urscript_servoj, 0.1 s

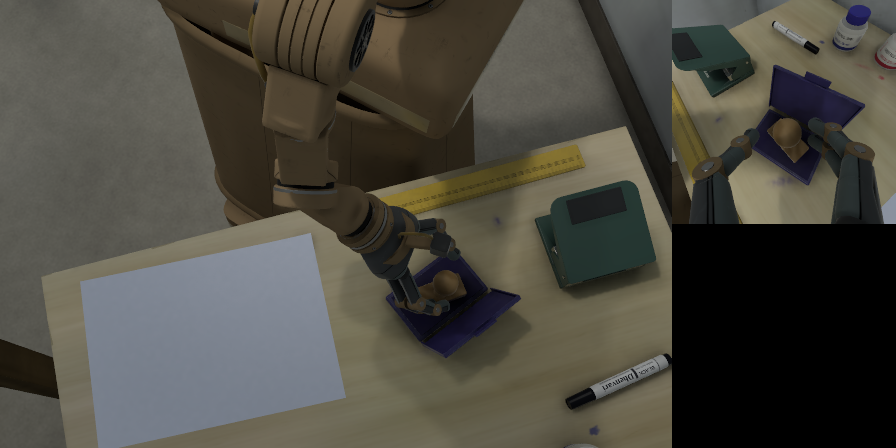R joints 82 66 110 71 53 -99, 255 -236 823, 70 12 -71, 17 -99 0, 49, tips 0 -33 122, 10 31 123, -10 31 124. Torso joints 487. Camera 253 -466 1648, -16 26 -95, 87 50 -1
servoj([1.4277, 1.1554, 1.9210, 1.2394, 0.9191, -1.7249])
rq_move(136)
set_thumb([0.000, -0.033, 0.122])
set_index([0.010, 0.031, 0.123])
set_middle([-0.010, 0.031, 0.124])
set_torso([0.487])

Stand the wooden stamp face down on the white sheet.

servoj([1.4464, 1.1339, 1.9336, 1.2112, 0.9217, -1.7132])
rq_move(135)
set_middle([-0.010, 0.032, 0.124])
